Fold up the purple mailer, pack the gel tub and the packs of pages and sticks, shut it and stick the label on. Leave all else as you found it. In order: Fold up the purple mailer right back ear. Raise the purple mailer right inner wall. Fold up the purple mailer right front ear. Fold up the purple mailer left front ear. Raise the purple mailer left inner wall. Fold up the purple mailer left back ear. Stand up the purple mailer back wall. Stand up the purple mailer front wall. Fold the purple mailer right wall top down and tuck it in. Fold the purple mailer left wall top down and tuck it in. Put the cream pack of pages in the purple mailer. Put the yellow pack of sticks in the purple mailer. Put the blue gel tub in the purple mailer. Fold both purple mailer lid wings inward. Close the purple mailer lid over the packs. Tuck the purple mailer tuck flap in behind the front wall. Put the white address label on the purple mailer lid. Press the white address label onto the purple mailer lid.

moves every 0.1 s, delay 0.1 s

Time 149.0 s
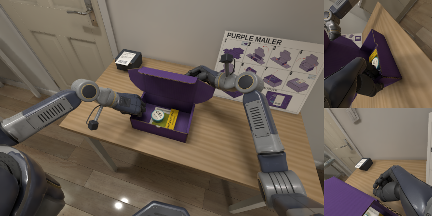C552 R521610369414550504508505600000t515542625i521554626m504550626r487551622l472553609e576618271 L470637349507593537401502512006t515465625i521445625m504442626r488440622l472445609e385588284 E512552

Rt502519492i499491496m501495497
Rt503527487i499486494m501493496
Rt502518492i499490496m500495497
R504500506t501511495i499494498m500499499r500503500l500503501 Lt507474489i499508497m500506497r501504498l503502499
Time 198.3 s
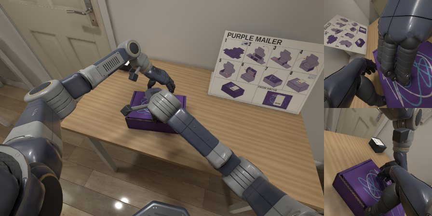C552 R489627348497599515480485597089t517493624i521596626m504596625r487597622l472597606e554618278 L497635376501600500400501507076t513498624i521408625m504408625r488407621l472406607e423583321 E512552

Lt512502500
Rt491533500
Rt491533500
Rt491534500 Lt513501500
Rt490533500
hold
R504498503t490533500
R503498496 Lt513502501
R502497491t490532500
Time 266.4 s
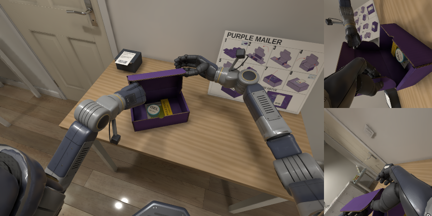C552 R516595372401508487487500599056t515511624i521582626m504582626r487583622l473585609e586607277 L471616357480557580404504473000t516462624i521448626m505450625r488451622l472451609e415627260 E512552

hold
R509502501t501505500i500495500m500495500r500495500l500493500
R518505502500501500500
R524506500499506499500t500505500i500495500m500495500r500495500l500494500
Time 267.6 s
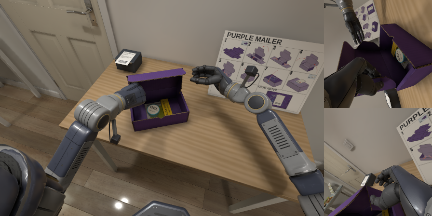C552 R530601367406518529530504595036t515522624i521572625m504573625r487574622l473576609e596613257 L471616357480557580404504473000t516462624i521448626m505450625r488451622l472451609e415627260 E512552

R498503486499515497500e472528481
R500503487499516497500e458533481
R501504487498517496500e453530481
R500505487498517495500
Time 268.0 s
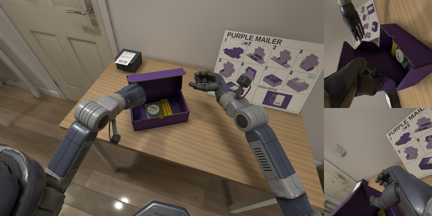C552 R530603362416523550552503585038t515520624i521573625m504573625r487574622l473576609e586624248 L471616357480557580404504473000t516462624i521448626m505450625r488451622l472451609e415627260 E512552

R499506487498518496500
R497506488498518496500
R495506489498518495500
R493505490498518495500
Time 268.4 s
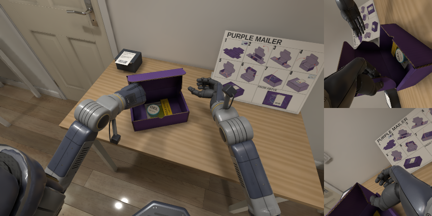C552 R530605357434529569573502568038t515520624i521573625m504573625r487574622l473576609e567632241 L471616357480557580404504473000t516462624i521448626m505450625r488451622l472451609e415627260 E512552

R489504491498518496500
R486503493498517496500
R483502495498517496500
R483501496499515496500 Lt500481492m500505498r500504498
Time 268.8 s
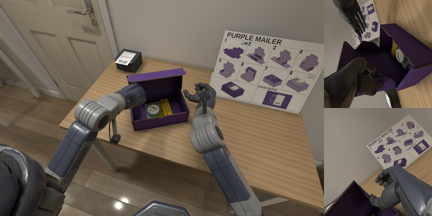C552 R526608355457536583588499547038t515520624i521573625m504573625r487574622l473576609e562633244 L471616357480557580404504473000t516462624i521448626m505450625r488451622l472451609e415627260 E512552

R487500497500512497500
R492500498500508498500 L500499499
hold
hold
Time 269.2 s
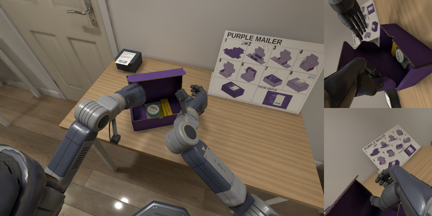C552 R521608354472537588595495532038t515520624i521573625m504573625r487574622l473576609e561630256 L471616357480557580404504473000t516462624i521448626m504450626r487452622l472451609e415627260 E512552

hold
R496504505500504502500t500501500i500499500r500496500l500496500
R492508512501508503500t500509499i500495499m500498500
R492508515501508503500t500503500i500497500m500497500
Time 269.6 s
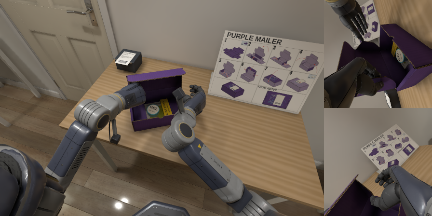C552 R520609356475537590596497528037t515521624i521573625m504573625r487572622l473573609e560629258 L471616357480557580404504473000t516462624i521448626m504450626r487452622l472451609e415627261 E512552

R494507514500507503500t500507499i500496500e494489523
R495506513500506502500t501516496i500491498m500495499
R496505512500505502500t500502500i500498500m500499500
Rt500493502i500503501
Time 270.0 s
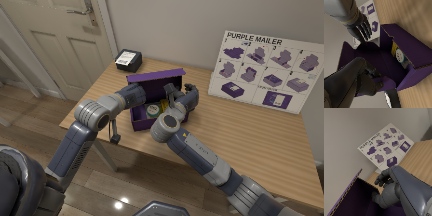C552 R518613363483535592598500518017t516534622i521564624m504569625r487570622l473572609e557625267 L471616357480557580404504473000t516462624i521448626m504450626r487452622l472451609e415627260 E512552

R500500501 Lt499482493r502505498
hold
R501499499
Rt500505500i500495500m500496500r500495500l500496500
Rt500506500i500494500l500495500
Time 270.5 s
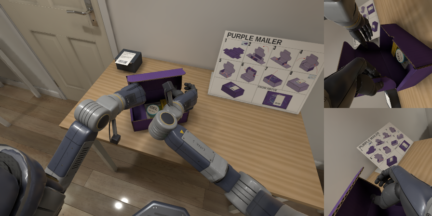C552 R518613364484535592599501517030t515525625i521569626m504569625r487570622l473572609e556624269 L471616357480557580404504473000t516462624i521448626m504450626r488452622l472451609e415627260 E512552

Rt500506500i500494500m500495500r500494500l500495500
Rt500505500i500494500m500495500r500494500l500495500
Rt499505500i500494500m500495500r500494500l500496500
Rt499505500i500494500m500495500r500494500l500496500
